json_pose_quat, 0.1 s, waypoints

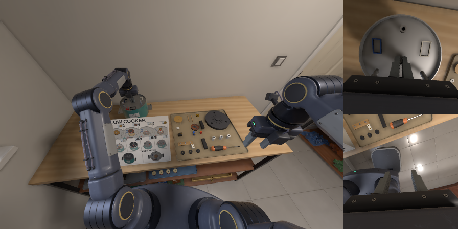R 282 -261 1223, 0 0 -100, 0 -100 0, 48. L 650 361 1049, 14 3 -99, 26 -96 1, 5. Base. Camera 53 12 1592, 67 7 -74, 11 -99 0
{"right": {"position": [0.282, -0.261, 1.223], "rotation": [0.000, 1.000, 0.000, -0.001], "gripper": 0.048}, "left": {"position": [0.650, 0.361, 1.049], "rotation": [0.006, -0.989, -0.133, -0.070], "gripper": 0.005}, "base": [0.000, 0.000, 0.000]}

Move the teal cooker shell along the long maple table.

{"right": {"rotation": [0.000, 1.000, -0.001, 0.000]}, "left": {"position": [0.650, 0.361, 1.052], "rotation": [0.012, -0.989, -0.132, -0.071], "gripper": 0.000}, "base": [0.006, -0.026, 0.002]}
